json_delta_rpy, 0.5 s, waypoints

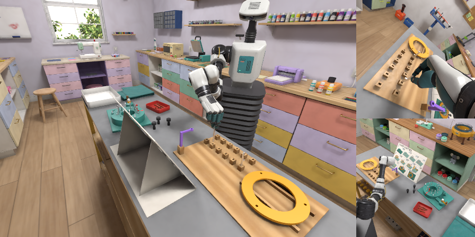R 639 -89 127, 4 6 -100, 60 80 7, 0, tips 15 41 125, 17 56 126, 7 44 67, -10 42 59, -21 40 54. Base. Camera 1317 -14 504, -83 -30 -46, -35 94 1

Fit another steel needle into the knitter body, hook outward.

{"arm": {"position": {"x": 0.2, "y": -0.7, "z": 1.9}, "rotation": {"roll": 0.0, "pitch": 0.1, "yaw": 0.0}, "thumb": {"thumb_x": 0.9, "thumb_y": 5.2, "thumb_z": -1.3}, "index": {"index_x": 0.9, "index_y": -6.8, "index_z": -2.1}, "middle": {"middle_x": 0.0, "middle_y": 0.3, "middle_z": -0.1}, "ring": {"ring_x": -0.1, "ring_y": 0.3, "ring_z": -0.6}, "little": {"little_x": 0.6, "little_y": 0.0, "little_z": 0.4}}, "base": {"forward": -0.1, "left": -0.2, "turn_left": 0.0}}
